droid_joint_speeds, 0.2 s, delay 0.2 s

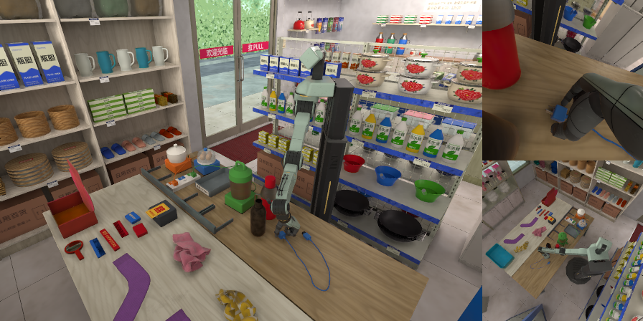R joints -78 59 27 12 -108 -127, 204 605 27, 29 -3 -96, -84 -49 -24, 29, tips 19 22 149, 20 89 150, 8 52 89, -13 49 80. Torso joints 576. Base. Camera 293 1626 1043, 10 -86 -49, -99 -11 -1

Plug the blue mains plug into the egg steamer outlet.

[0.00, 0.00, 0.00, 0.00, 0.00, 0.00, 0.82, 0.000, 0.008, 0.000, 0.000, -0.014, 0.000, 0.000, 0.000, 0.000, 0.000, 0.000, 0.000, 0.000, 0.000, 0.000, 0.00]
